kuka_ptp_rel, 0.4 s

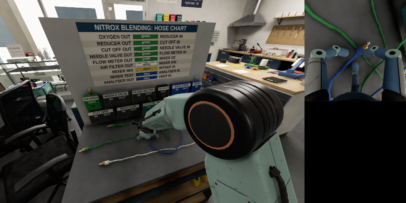R joints -12 16 110 -50 20 128, 554 64 15, 52 -12 -84, 23 -93 28, 36, tips 0 -26 133, 22 14 133, -22 13 133. Torso joints 149. Base. Head -17 32. Camera 68 183 562, 81 -25 -52, -30 -95 0

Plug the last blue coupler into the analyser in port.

PTP_REL {A1 0.41, A2 0.74, A3 -0.75, A4 0.37, A5 -0.25, A6 -0.64}
GRIP(36.0)
